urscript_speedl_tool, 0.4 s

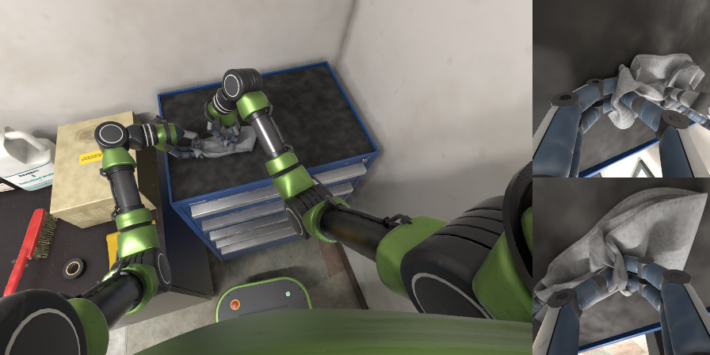R -127 666 491, 0 100 0, 99 0 -10, 2, tips 0 -11 145, 12 8 146, -12 9 146. L -226 681 462, 48 85 23, 76 -53 37, 0, tips 0 7 145, 12 -9 146, -12 -9 147. Base. Camera 1311, 0 89 46, 100 0 0

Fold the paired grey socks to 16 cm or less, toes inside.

speedl(in_tool([0.002, 0.025, -0.104, 0.00, 0.04, -0.01]), a=5) # right
rq_move(194) # right
set_thumb([0.000, -0.027, 0.001]) # right
set_index([0.000, 0.026, 0.001]) # right
set_middle([0.000, 0.026, 0.000]) # right
speedl(in_tool([0.000, 0.000, 0.000, 0.00, 0.00, 0.00]), a=5) # left
rq_move(255) # left
set_thumb([0.000, 0.000, 0.000]) # left
set_index([0.000, 0.000, 0.000]) # left
set_middle([0.000, 0.000, 0.000]) # left
set_base([0.000, 0.000, 0.000])
